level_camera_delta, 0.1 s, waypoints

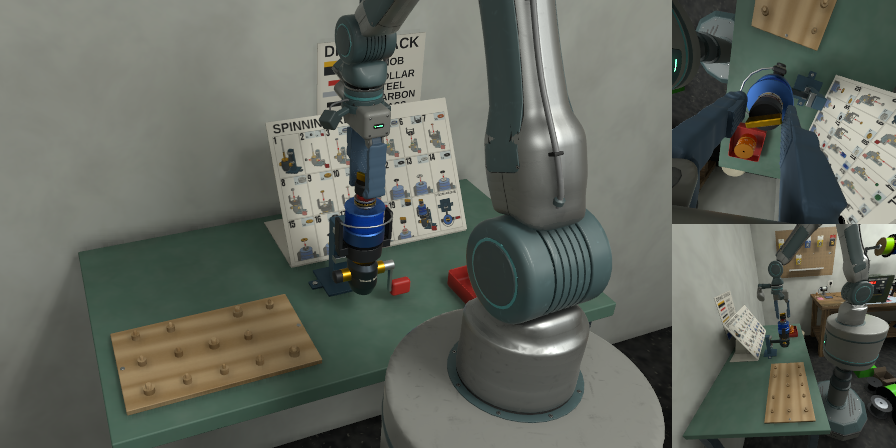R 51 564 1073, 0 100 1, -40 -1 92, 46. Base. Camera 836, 1 52 85, 100 -2 0

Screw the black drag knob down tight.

R491500493500440500500 B500500500
